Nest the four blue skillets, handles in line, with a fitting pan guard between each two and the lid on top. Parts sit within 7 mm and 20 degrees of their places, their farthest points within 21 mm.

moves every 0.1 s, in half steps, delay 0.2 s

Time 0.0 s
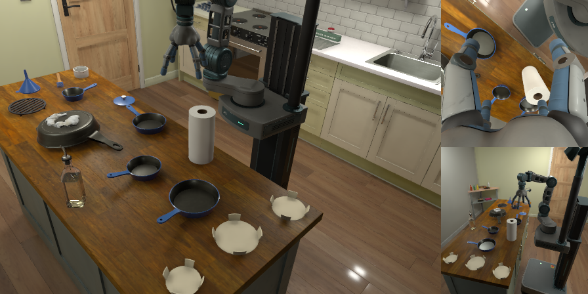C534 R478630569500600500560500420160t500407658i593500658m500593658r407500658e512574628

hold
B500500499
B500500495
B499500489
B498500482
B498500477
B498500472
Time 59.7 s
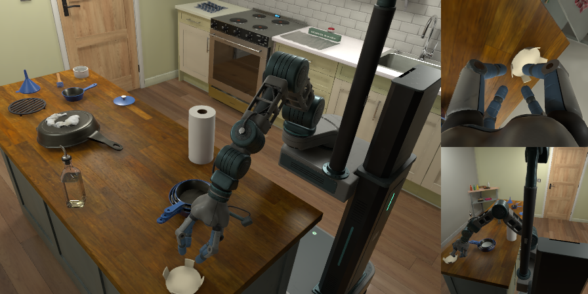C534 R495695405465586464422452461048t500466657i534500658m500533657r467500658e553594473

R493520495500500500500t500505500i495500500m500495500r505500500
R498512498
R500506500t500505500i495500500m500495500r506500500
R500506500t500504500i495500500m500495500r506500500
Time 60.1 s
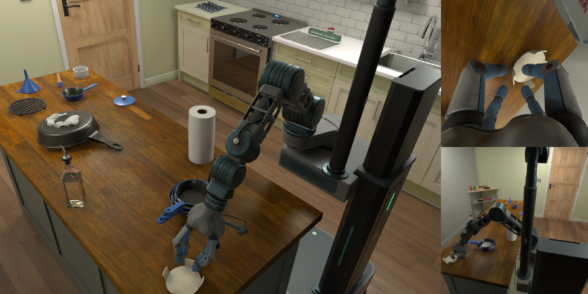C534 R493700403465587465421453461041t500470657i531500658m500530657r470500658e551597470

R500508500t500504500i495500500m500495500r505500500
R500508500t500504501i495500500m500495500r506500500
R500508500t500503501i495500500m500495500r506500500
Rt500503501i495500500m500495500r506500500
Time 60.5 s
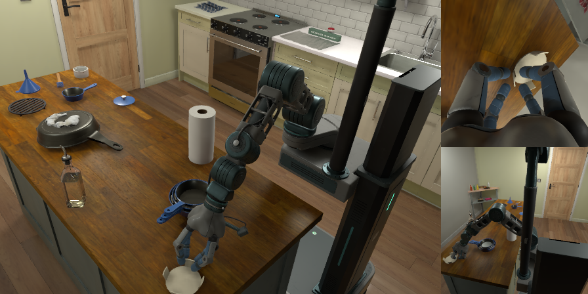C534 R493701403465587465421453461028t500477657i525500658m500525657r476500658e550598470

Rt500503501i495500500m500495500r506500500
Rt500503501i495500500m500495500r506500500
Rt500503501i495500500m500495500r506500500
Rt500504501i494500500m500495500r506500500
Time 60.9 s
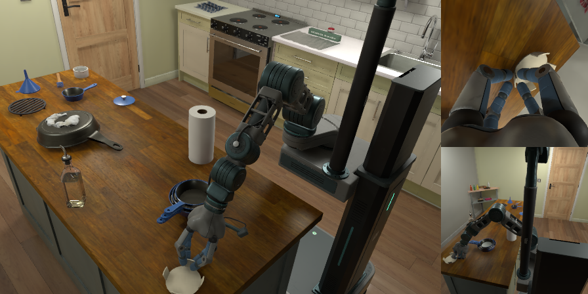C534 R493701403465587465421453461017t500483657i519500658m500519657r483500658e550598470

Rt500504500i494500500m500495500r506500500
Rt500505500i494500500m500495500r506500500
Rt500506499i500500499m500499499r501500499
R500498502t500501499i496500498m500497498r504500498
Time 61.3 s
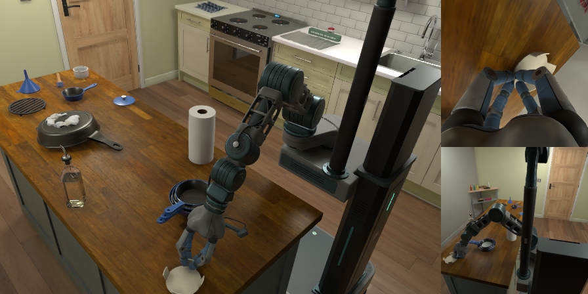C534 R493701403465587465421452461008t500488658i515500659m500515658r488500659e550598470

R505488505t500509494i482500490m500483491r518500490
R508476509t500518488i468500480m500470481r531500480
R511470512t500524484i462500472m500463473r538500471
R510470510i465500473m500465474
R507482507i466500474
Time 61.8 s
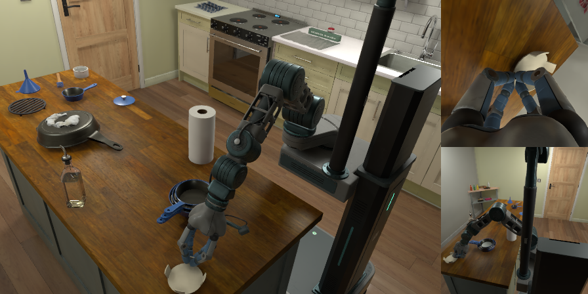C534 R494698405465587465421452461004t500489656i512500657m500512657r490500658e552595472

Rm500467475
hold
hold
R511494506502496500500
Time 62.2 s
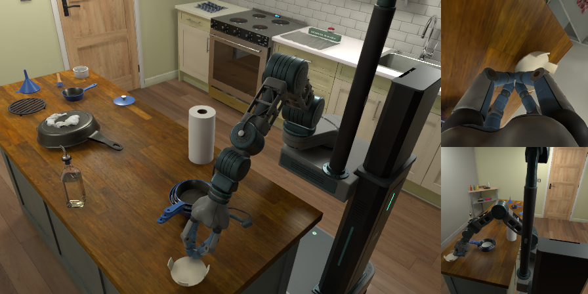C534 R496695406465587465421453461003t500490656i511500657m500511657r490500658e553593473

R529488511504492499500
R553478520506488499500
R575472528510482498500
R590466536514476497500
